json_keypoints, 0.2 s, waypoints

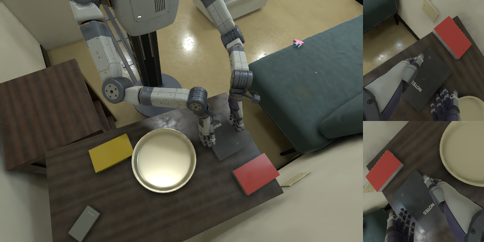R 643 73 76, 22 78 -59, 38 -62 -69, 28, tips 56 104 74, 26 140 101, 5 153 102, -18 145 97, -40 121 88. L 643 96 77, 22 -78 -59, -38 -62 68, 28, tips 56 -104 74, 26 -141 101, 4 -153 102, -17 -144 98, -40 -122 85. Camera 793 -232 790, -34 21 -92, 47 88 3
{"right": {"points": [616.9, -21.0, 146.4, 633.6, 87.4, 92.4, 651.9, 58.0, 59.9], "thumb": [55.7, 104.1, 74.0], "index": [26.1, 140.3, 101.0], "middle": [4.7, 153.1, 101.7], "ring": [-17.8, 145.2, 96.9], "little": [-39.5, 120.6, 88.2]}, "left": {"points": [615.7, 189.1, 147.3, 633.5, 80.6, 93.4, 651.8, 110.7, 60.5], "thumb": [55.9, -103.5, 74.3], "index": [26.3, -140.6, 100.7], "middle": [3.8, -153.0, 102.3], "ring": [-17.4, -144.5, 97.7], "little": [-39.8, -122.5, 85.5]}}

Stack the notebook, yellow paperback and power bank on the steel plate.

{"right": {"points": [617.7, -13.4, 146.0, 634.1, 95.3, 92.5, 652.4, 66.4, 60.0], "thumb": [55.7, 103.9, 74.3], "index": [26.9, 143.0, 97.4], "ring": [-18.1, 145.7, 97.0], "little": [-40.1, 122.7, 85.2]}, "left": {"points": [616.4, 181.9, 147.3, 634.2, 73.4, 93.4, 652.4, 103.5, 60.5], "thumb": [56.6, -103.2, 75.1], "index": [27.1, -143.1, 97.3], "middle": [3.9, -153.1, 102.2], "ring": [-17.9, -144.3, 97.5], "little": [-39.9, -122.6, 85.0]}}
